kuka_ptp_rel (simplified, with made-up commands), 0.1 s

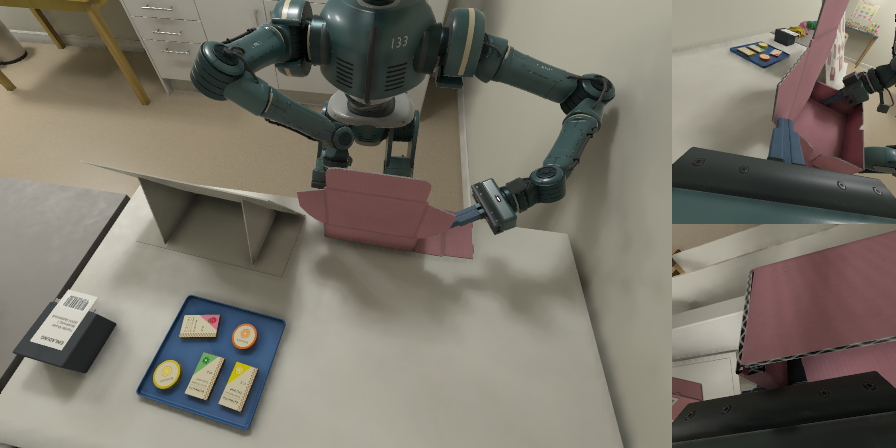R joints 107 13 -129 127 -129 70 -53, 397 -61 25, 54 -3 -84, 3 100 -1, 9. L joints 48 77 -57 107 139 -43 109, 461 225 140, 33 -85 -41, -93 -36 0, 0. Torso joints 330. Base. Camera 891 44 738, -54 -10 -83, -16 99 -1

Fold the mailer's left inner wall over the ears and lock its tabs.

R: PTP_REL {A1 0.02, A2 -0.04, A3 0.03, A4 0.08, A5 0.00, A6 0.10, A7 0.08}
R: GRIP(0.0)
L: PTP_REL {A1 0.17, A2 1.88, A3 -0.08, A4 -0.39, A5 -2.43, A6 -6.39, A7 -2.05}
